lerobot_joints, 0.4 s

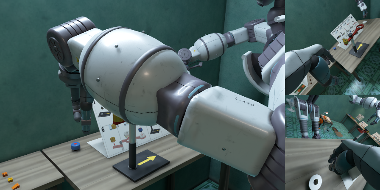R joints 122 68 -117 110 -55 63 92, 537 -291 142, 1 0 -100, -41 91 0, 2, tips 22 46 153, 34 68 155, 9 69 154. L joints 147 103 -110 113 106 -73 -29, 505 549 340, -1 0 -100, -76 64 1, 60, tips 21 -18 153, 34 -98 155, 9 -99 154. Torso joints 476. Camera 33 1043 627, 48 -82 -31, -86 -51 1
{"right_j1.pos": 121.5, "right_j2.pos": 67.7, "right_j3.pos": -117.2, "right_j4.pos": 110.4, "right_j5.pos": -54.7, "right_j6.pos": 63.3, "right_j7.pos": 92.4, "right_grip.pos": 1, "right_thumb_x.pos": 21.8, "right_thumb_y.pos": 46.2, "right_thumb_z.pos": 153.2, "right_index_x.pos": 33.8, "right_index_y.pos": 67.7, "right_index_z.pos": 154.9, "right_middle_x.pos": 8.8, "right_middle_y.pos": 69.1, "right_middle_z.pos": 154.2, "left_j1.pos": 146.8, "left_j2.pos": 103.0, "left_j3.pos": -109.5, "left_j4.pos": 112.9, "left_j5.pos": 106.3, "left_j6.pos": -72.7, "left_j7.pos": -29.5, "left_grip.pos": 50, "left_thumb_x.pos": 21.3, "left_thumb_y.pos": -17.7, "left_thumb_z.pos": 153.3, "left_index_x.pos": 33.6, "left_index_y.pos": -97.7, "left_index_z.pos": 154.6, "left_middle_x.pos": 8.8, "left_middle_y.pos": -98.5, "left_middle_z.pos": 154.2, "t1.pos": 476.2}

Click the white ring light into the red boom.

{"right_j1.pos": 120.4, "right_j2.pos": 69.1, "right_j3.pos": -117.2, "right_j4.pos": 108.7, "right_j5.pos": -54.8, "right_j6.pos": 62.8, "right_j7.pos": 91.4, "right_grip.pos": 18, "right_thumb_x.pos": 20.9, "right_thumb_y.pos": 36.3, "right_thumb_z.pos": 153.2, "right_index_x.pos": 33.8, "right_index_y.pos": 80.4, "right_index_z.pos": 154.9, "right_middle_x.pos": 8.8, "right_middle_y.pos": 80.3, "right_middle_z.pos": 154.2, "left_j1.pos": 146.8, "left_j2.pos": 103.0, "left_j3.pos": -109.5, "left_j4.pos": 113.0, "left_j5.pos": 106.2, "left_j6.pos": -72.7, "left_j7.pos": -29.4, "left_grip.pos": 50, "left_thumb_x.pos": 21.5, "left_thumb_y.pos": -18.0, "left_thumb_z.pos": 153.3, "left_index_x.pos": 33.6, "left_index_y.pos": -97.9, "left_index_z.pos": 154.6, "left_middle_x.pos": 8.7, "left_middle_y.pos": -98.6, "left_middle_z.pos": 154.2, "t1.pos": 476.2}
